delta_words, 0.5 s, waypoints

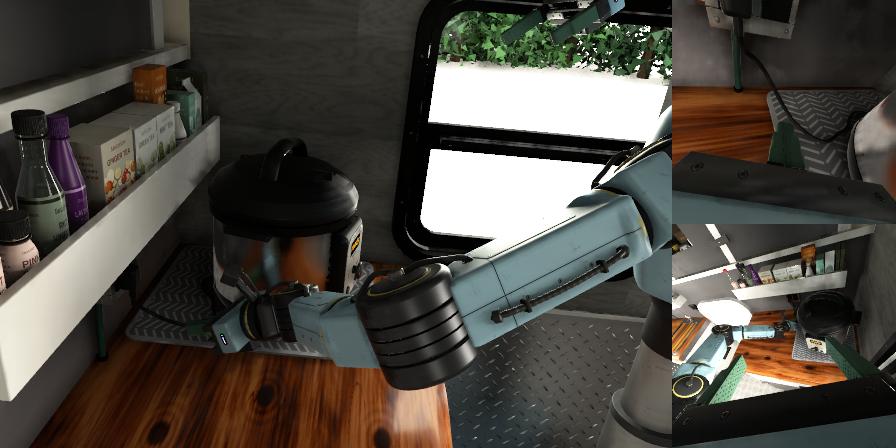R 303 49 883, -78 54 -31, -29 11 95, 110. L -186 526 751, -81 45 38, 42 0 91, 0. Camera 563, 3 40 92, 100 -8 0

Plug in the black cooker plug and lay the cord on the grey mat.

R right 0 L left 39 down 7 away 16 tipaway 0
